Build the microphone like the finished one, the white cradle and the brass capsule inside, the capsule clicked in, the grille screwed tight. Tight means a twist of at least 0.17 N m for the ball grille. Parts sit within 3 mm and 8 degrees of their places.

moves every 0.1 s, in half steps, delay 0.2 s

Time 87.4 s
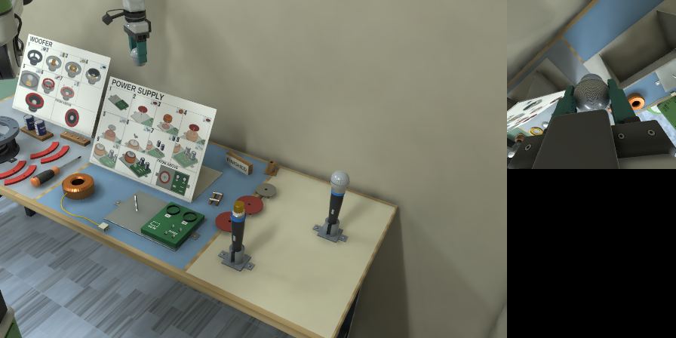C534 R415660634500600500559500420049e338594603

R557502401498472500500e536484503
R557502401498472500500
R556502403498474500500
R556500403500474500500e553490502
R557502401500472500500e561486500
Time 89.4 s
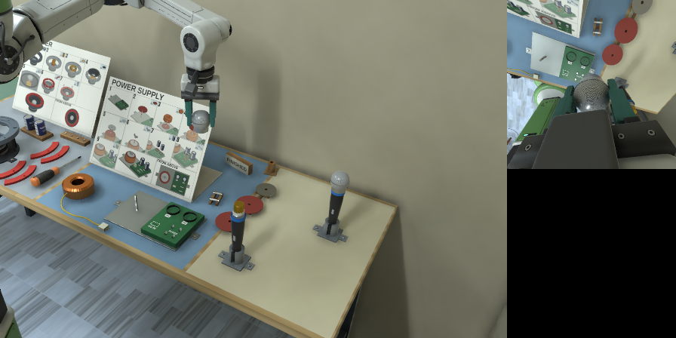C534 R474662531500600501600500506049e413586583

R556502403498474498500e569508428
R557500401500474498500e569508418
R557500401500474500500e564510415
R554506403500474500500e558514414
R550520412500474498500e551522416
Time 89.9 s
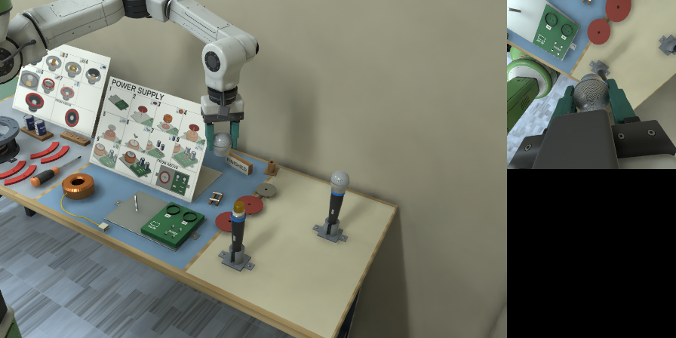C534 R490662505499600500595500530049e433588562

R544536423500476498500e544534425
R528546453498482498500e528534453
R512546480498490498500e515528478
R503528496
R500512500500498500500
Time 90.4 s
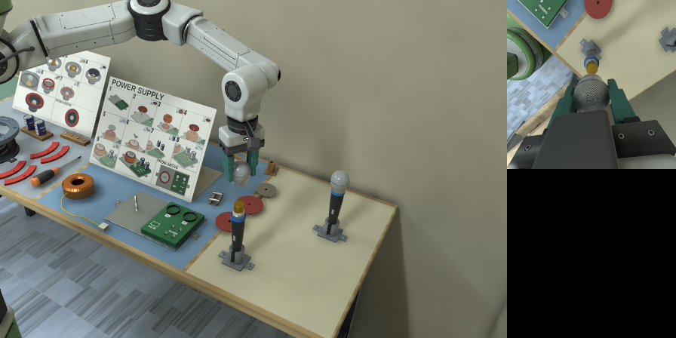C534 R499672489500600500588500548049e442595546

R500500500
hold
R498502500
R498522502
R499546504
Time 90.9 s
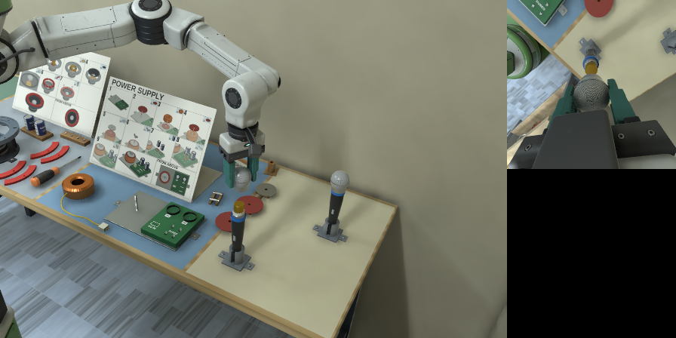C534 R499673488500600500588500548049e443596546

R499562504
R500566502e505536495
R498562500e503528495
R500552500
R500540500
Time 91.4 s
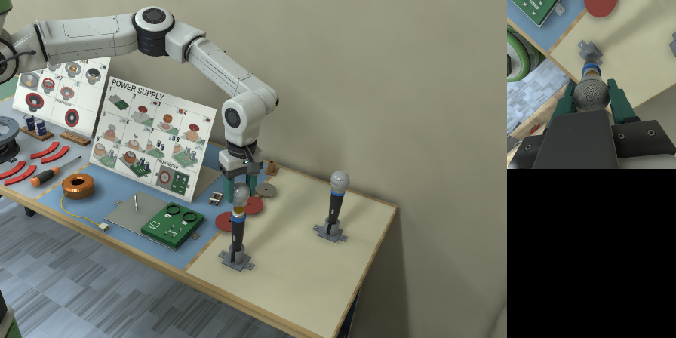C534 R499688489500600500588500548049e444605545

R500530500500508500500
R498518500500546500500
R500504500500586500500e500506500
R500504500500608500500
R500504500500612500500
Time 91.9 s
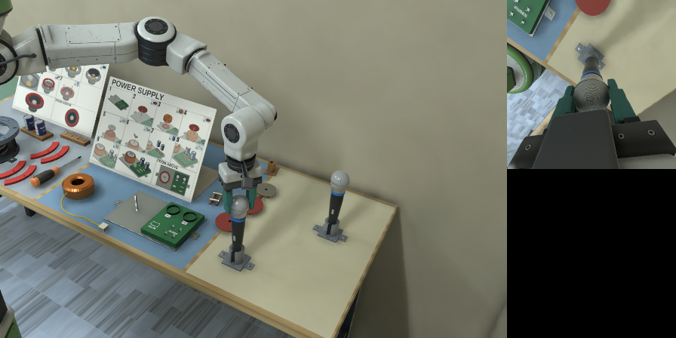C534 R499695489500600500598500519049e444610545

R500504502500612500500e500508502
R500504502500612500500
R500504500500612500500e500506500
R500504500500612500500
R500504500500612498500e500508502
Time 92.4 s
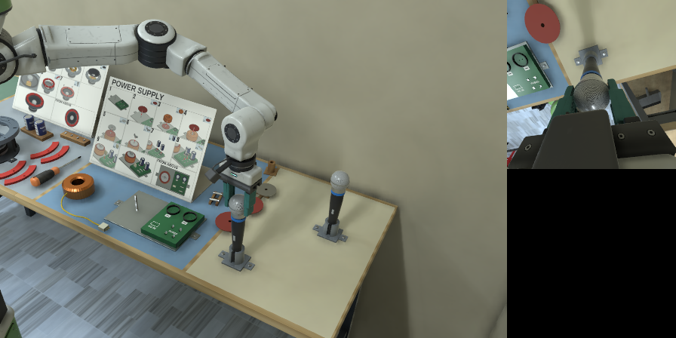C534 R499695489499600500560500420049e444611545

R500504502500610498500
R500504500500610500500e500504500
R500504500500612500500
R500504500500612500500e500504500
R500502502500612500500
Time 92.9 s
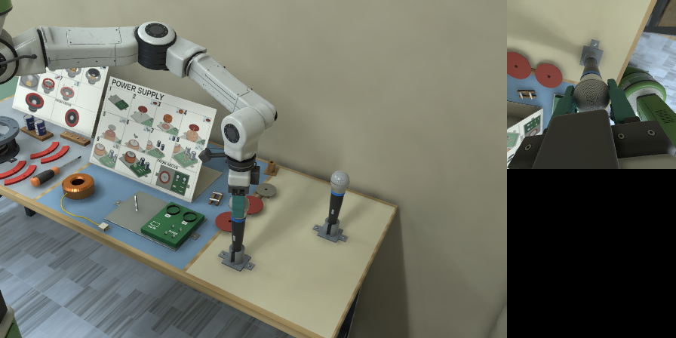C534 R499695489500600500473500404049e443613546

R500502502500612500500e500506502
R500502502500612500500
R500502500500612500500e498502502
R500502500500612500500
R500502500500612500500e498502502
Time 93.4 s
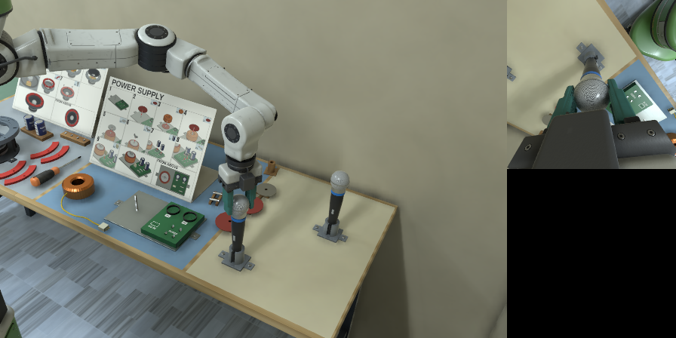C534 R498695489500600500404500472049e443614546

R500502500500612498500
R500502500500612498500e500502502
R500502500500610500500
R500502500500610500500e500502500
R500502500500612500500
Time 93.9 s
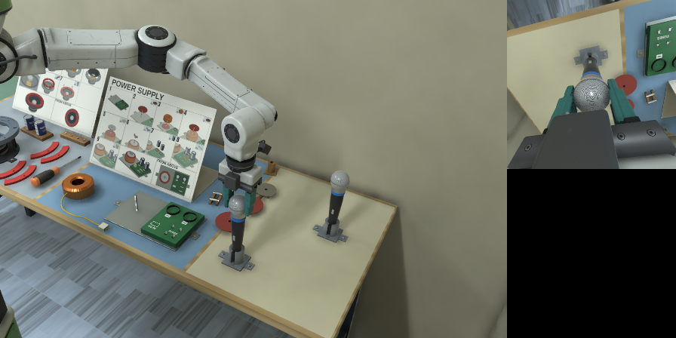C534 R499695489499600500433499574049e443615546

R500502500500612500500e500502500
R500502500498612500500
R500502500498612500500e500502502
R500502500498604500500
R500502500500566500500
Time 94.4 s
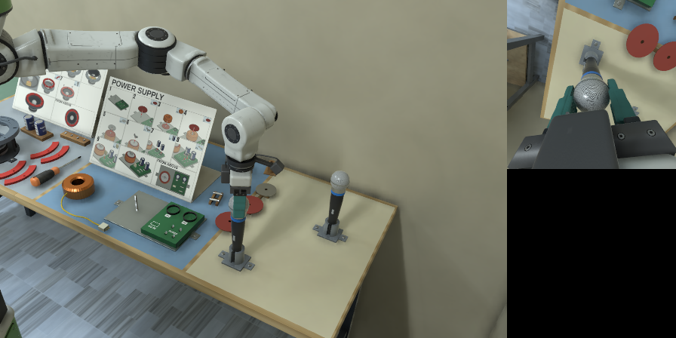C534 R499695489500600500518500598049e443616546

hold
R500502500498504500500
hold
hold
R500502500500500500510
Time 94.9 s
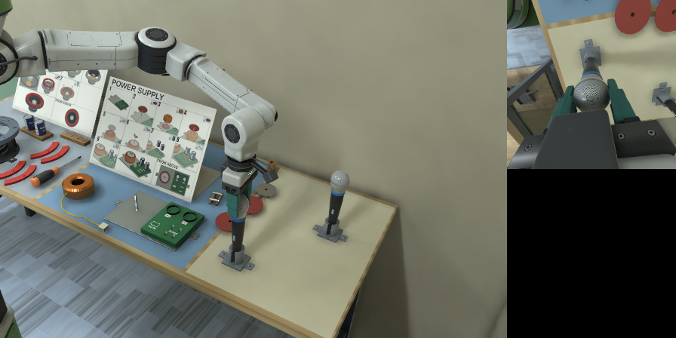C534 R499695489500600500547500589049e443616547

hold
hold
hold
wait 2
R500498500500492500500
R500498500500454500500e500494500
